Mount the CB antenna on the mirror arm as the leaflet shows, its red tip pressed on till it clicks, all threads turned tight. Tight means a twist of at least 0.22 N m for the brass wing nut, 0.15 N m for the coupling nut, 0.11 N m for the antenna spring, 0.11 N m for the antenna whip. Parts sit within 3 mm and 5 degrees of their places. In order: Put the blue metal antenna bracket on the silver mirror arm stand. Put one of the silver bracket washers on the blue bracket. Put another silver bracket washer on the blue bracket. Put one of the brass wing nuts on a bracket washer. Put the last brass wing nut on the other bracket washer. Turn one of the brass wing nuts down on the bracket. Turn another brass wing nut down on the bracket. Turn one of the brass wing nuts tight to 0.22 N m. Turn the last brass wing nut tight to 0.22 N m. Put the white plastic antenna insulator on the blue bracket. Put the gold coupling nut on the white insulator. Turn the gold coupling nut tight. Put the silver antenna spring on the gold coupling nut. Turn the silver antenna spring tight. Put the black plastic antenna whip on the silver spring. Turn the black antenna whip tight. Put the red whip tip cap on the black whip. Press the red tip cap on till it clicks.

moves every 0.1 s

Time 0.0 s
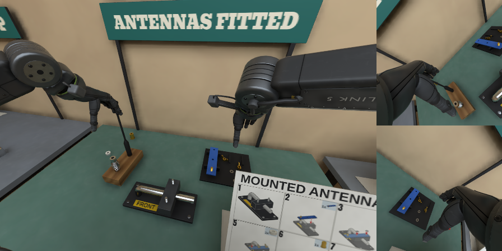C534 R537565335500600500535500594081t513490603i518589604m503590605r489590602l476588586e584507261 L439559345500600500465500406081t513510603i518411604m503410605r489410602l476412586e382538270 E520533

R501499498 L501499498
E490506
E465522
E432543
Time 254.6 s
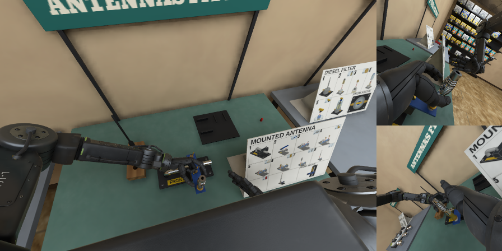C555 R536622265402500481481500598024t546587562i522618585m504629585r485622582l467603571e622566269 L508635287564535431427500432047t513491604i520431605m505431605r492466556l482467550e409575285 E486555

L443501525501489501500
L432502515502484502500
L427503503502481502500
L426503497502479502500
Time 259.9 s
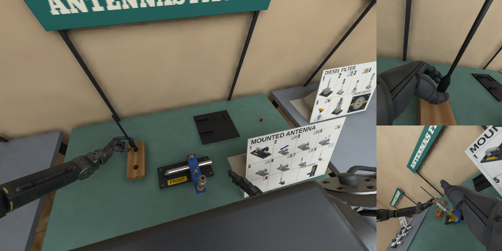C555 R536622265402500481481500598024t546587562i522618585m504629585r485622582l467603571e623566269 L433653329584550523526500404030t513482605i520440606m505439605r492466555l483467550e382583246 E486555

Lt500495500i500507500m500505500
Lt500495500i500508500m500506500
Lt500495500i500508500m500506500
Lt500495500m500506500
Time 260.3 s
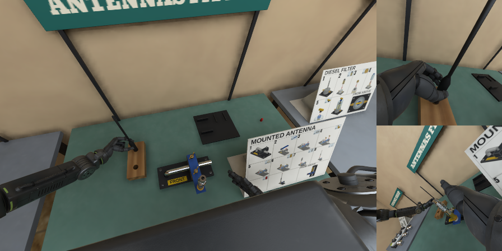C555 R536622265402500481481500598024t546587562i522618585m504629585r485622582l467603571e623566269 L434653329584550523526500404019t513479605i520448607m505446606r492466555l483467550e382583246 E486555

Lt500499500i500502499m500506500
Lt500496499i500505498m500501499
Lt501487497i499509497m500504498r500500499l500500499
Lt502478493i498513496m500507496r500500497l500500498
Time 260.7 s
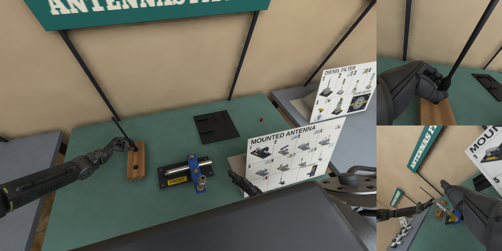C555 R536622265402500481481500598024t546587562i522618584m504629585r485622582l467603571e623566269 L433653329583550523526500404017t513479605i521450606m505448605r492466555l482467550e382583246 E486555

Lt503473490i497515495m499510495
Ll501500498
Li497516494r500500498l501500498
Lr500500498
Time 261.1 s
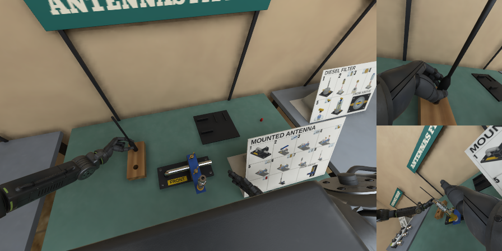C555 R536622265402500481481500598024t546587562i522618584m504629585r485622582l467603571e623566269 L434653329584550523526500404015t512477605i522450606m504448605r492466552l483467547e382583246 E486555

Li496516494r500500498l500500498
hold
Lt503475491r500500498l500500498
hold
Lt502481494i497512496m500508497
Lt501493499i499504499m500503499r500500501l500500501
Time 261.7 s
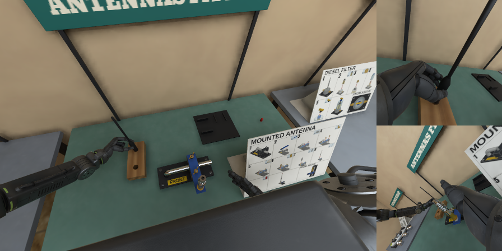C555 R536622265402500481481500598024t546587562i522619584m504629585r485622582l467603571e623566269 L434653329584550523526500404016t512477605i521449607m504449605r492467549l483467545e382583246 E486555

Lt500501500i500499500m500499500
Lt500501500m500499500
Lt500501500i500498500m500498500
Ri500500499 Lt500502500i500498500m500498500
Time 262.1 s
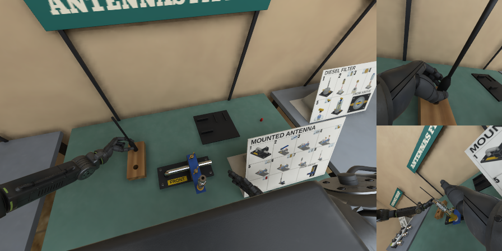C555 R536622265402500481481500598024t546587562i522619584m504629585r485622582l467603571e623566269 L433653329584550523526500404020t512480605i521447607m504446605r492467550l482467546e382583246 E486555

Lt500505499i500493499m500494499r500500501l500500501
Lt500509499i499487499m500489500r500500503
Ri501503496 Lm501489500l500500503
Lt501504500r499499503l500500503
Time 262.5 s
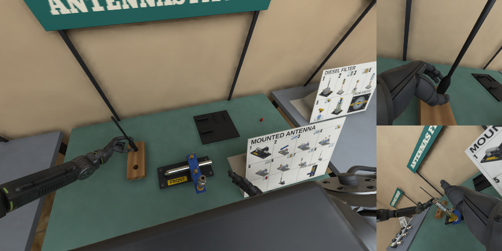C555 R536622265402500481481500598023t546587562i522617586m504629585r485622582l467603571e623566269 L434653329584550523526500404039t512487604i520435606m505436605r492467553l482467548e382583246 E486555

Lm501497500r500500502
Lr500500502
Ll500500501
L500499499500499500500
hold
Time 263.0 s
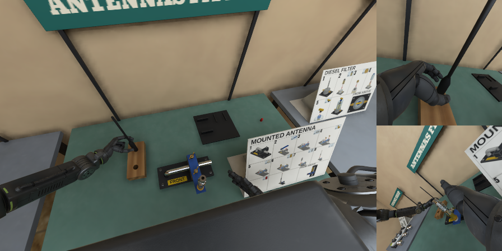C555 R536622265402500481481500598024t546587562i522618585m504629585r485622582l467603571e623566269 L433653329583550523527500404041t513488604i520434606m505434605r492466555l482467550e382583246 E486555

hold
L499499499
L492495497
L484489495
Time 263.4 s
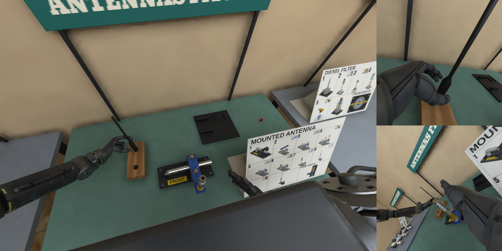C555 R536622265402500481481500598024t546587562i522618584m504629585r485622582l467603571e622566269 L432652329583550524527500404041t513488604i520434606m505434605r492466555l482467550e382583245 E486555

L477485492
L476484492
L482489493
L490494496
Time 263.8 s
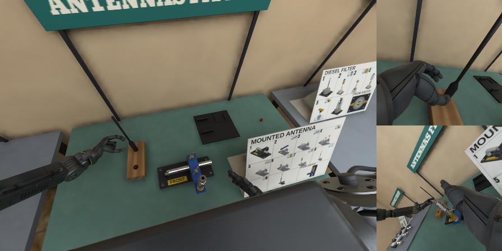C555 R536622265402500481481500598024t546587562i522618584m504629585r485622582l467603571e623566269 L425648327583550524527500404041t513488604i520434606m505434605r492466555l482467550e379577243 E486555

hold
hold
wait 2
L499499500501500501500
L493501506501498504500
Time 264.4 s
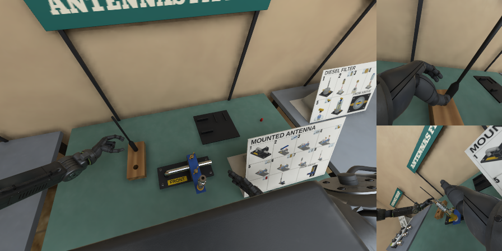C555 R536622265402500481481500598024t546587562i522618584m504629585r485622582l467603571e623566269 L425648326583550524527500404041t513488604i520434606m505434605r492466555l482467550e378576243 E486555

L482504515500494509500e502502505
L468507526499489515500e503503506
L453510533496485520500e504505506
L442513534492483523500e505509505
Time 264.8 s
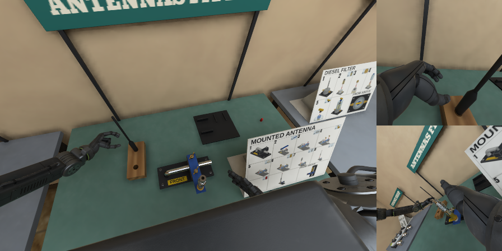C555 R536622265402500482482500598024t546587562i522619584m504629585r485622582l467603571e623567269 L416650334573561531536504407041t513488604i520434606m505434605r492466555l482467550e379577244 E486555

L436515528486484523500e506512505
Ri500500499 L438515517480488518500e507514504
L448512505476495511500e509517503
L464506494476504500500e510518503
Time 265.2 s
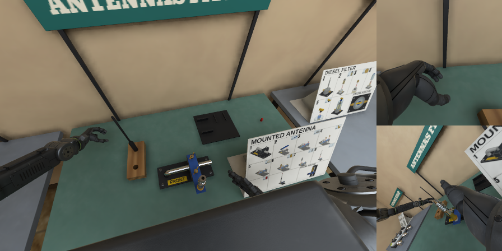C555 R536622265402500482482500598023t546587562i522617585m504629585r485622582l467603571e623566269 L396655341553581527549496413041t513488604i520434606m505434605r492466555l482467550e381581246 E486555

Ri500503496 L482497487481513490500e510517503
L499485484491520481500
L508471485502524475500
L511461487513525474500
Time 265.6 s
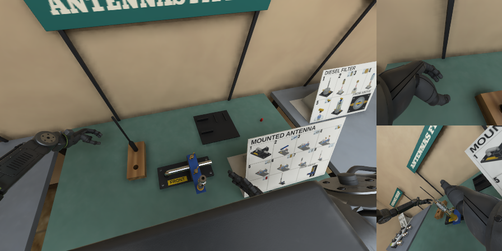C555 R536622265402500482482500598024t546587562i522618585m504629585r485622582l467603571e623567269 L392653336567574503531476408041t513487604i520434606m505434605r492466555l482467550e384586246 E486555

L509457489520522475500
L505459490523517479500
L502466492521512484500
L500477494515507490500
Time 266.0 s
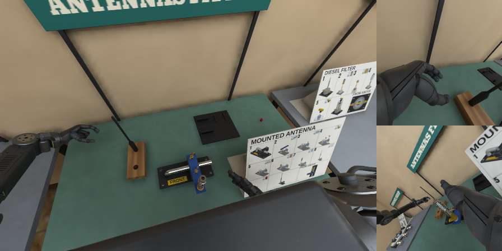C555 R536622265402500481481500598024t546587562i522618585m504629585r485622582l467603571e623567269 L395639333584555501506493400041t513487604i520434606m505434605r492466555l482467550e386590246 E486555

L500488497
hold
L501498499501501499500
hold
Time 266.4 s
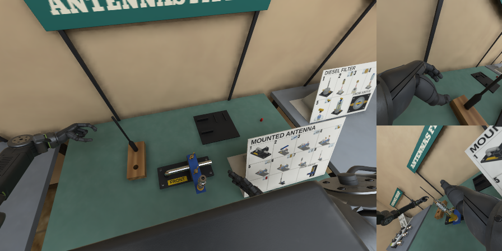C555 R536622265402500481481500598024t546587562i522618584m504629585r485622582l467603571e623567269 L395636333586551502503500400041t513487604i520434606m505434605r492466555l482467550e386590246 E486555

hold
L503500499
L518505500500505500500
L536511501500510500500e507506508
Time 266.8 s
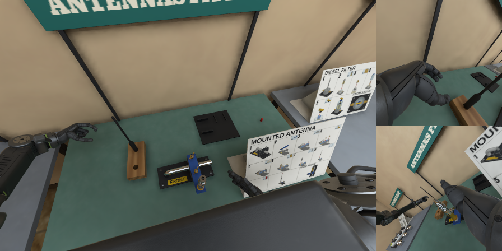C555 R536622265402500481481500598024t546587562i522618584m504629585r485622582l467603571e623567269 L396637333586550501501500400041t513487604i520434606m505434605r492466555l482467550e387591246 E486555

L552516502500515500500e512509514
L559518502500517500500e516511517
L557519499500515500500e516512515
L550519497500511500500
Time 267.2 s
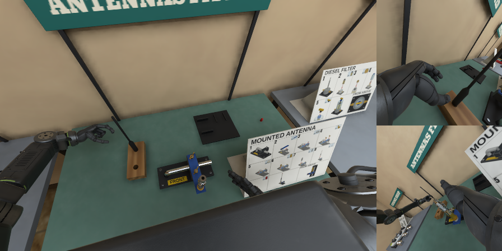C555 R536622265402500481481500598024t546587562i522618584m504629585r485622582l467603571e623566269 L414642333585550486484500401041t513487604i520434606m505434605r492466555l482467550e391594250 E486555

L533514496500507500500
hold
L506502498
hold
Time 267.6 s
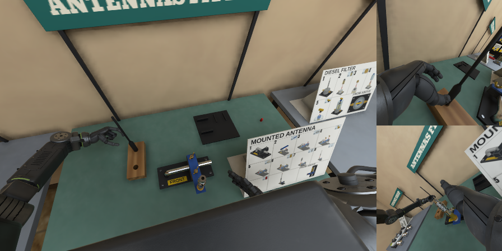C555 R536622265402500481481500598024t546587562i522619584m504629585r485622582l467603571e622567269 L422646332584550481478500402041t513487604i520434606m505434605r492466555l482467550e393597252 E486555

hold
hold
L509505495501500500500
Ri500500499 L518510492
L524514491
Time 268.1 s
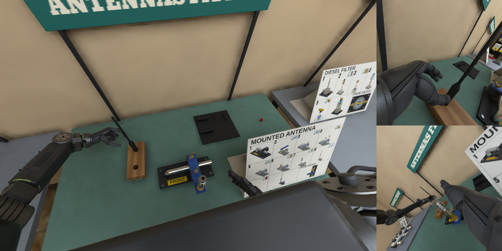C555 R536622265402500481481500598024t546587562i522618584m504629585r485622582l467603571e623567269 L424647331584550481478500402041t513487604i520434606m505434605r492466555l482467550e394598250 E486555

L525514492
Ri500503496 L522513494
L518510495
L513507496
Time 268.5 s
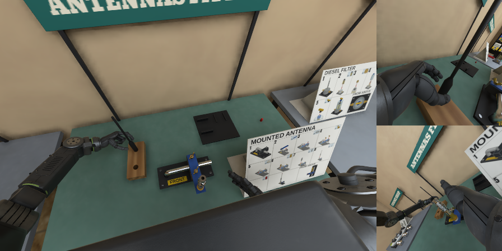C555 R536622265402500481481500598023t546587562i522618585m504629585r485622582l467603571e622567269 L432652329584550481478501402041t513487604i520434606m505434605r492466555l482467550e395601248 E486555

L508504497
hold
hold
hold
Lt500497500i500504499m500503500
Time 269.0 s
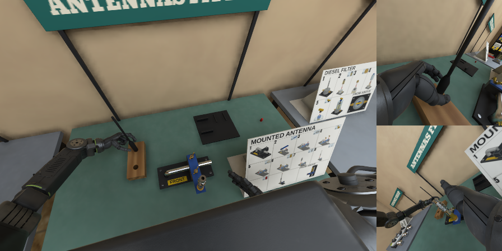C555 R536622265402500481481500598024t546587562i522618585m504629585r485622582l467603571e622567269 L434653329584550482478501402041t513487604i520434606m505434605r492466555l482467550e396601248 E486555

Lt500495500i500506499m500505500
Li500506500
Lt500495500i500504500m500505500
Lt500496500i500504500m500505500
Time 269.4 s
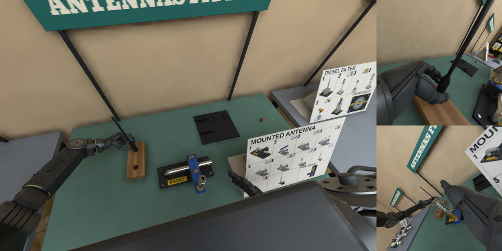C555 R536622265402500481481500598024t546587562i522618584m504629585r485622582l467603571e622567269 L434653329584550481478501402031t513483604i520440605m505439605r492466555l482467550e396601248 E486555

Lt500496500i500505500m500505500
Lt500496500m500505500
Lt499496500i500504500m500505500
Lt499496500i500505500m500505500
